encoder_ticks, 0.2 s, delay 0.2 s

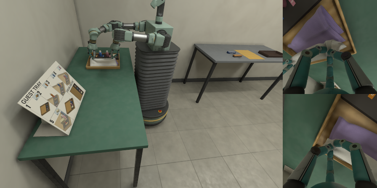R joints 88 16 -93 63 -128 94 27, 663 -110 96, 20 -2 -98, -97 11 -20, 12, tips 0 4 144, 16 11 144, -16 11 145. L joints 97 1 -104 100 -125 91 -112, 448 -86 97, 20 -2 -98, -97 11 -20, 7, tips 0 0 145, 13 -9 146, -16 -9 144. Torso joints 340. Base. Camera 560 1267 715, -25 -73 -64, -96 26 7
3051,2229,988,2770,588,3122,2357,12,0,4,144,16,11,144,-16,11,145,3148,2055,865,3191,625,3080,775,7,0,0,145,13,-9,146,-16,-9,144,340,0,0,2048

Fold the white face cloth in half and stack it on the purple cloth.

3019,2308,988,2818,584,3083,2348,0,0,13,139,5,3,139,-5,3,139,3110,1957,850,3088,615,3064,785,0,0,-10,139,-1,1,137,-7,-3,139,340,0,0,2048
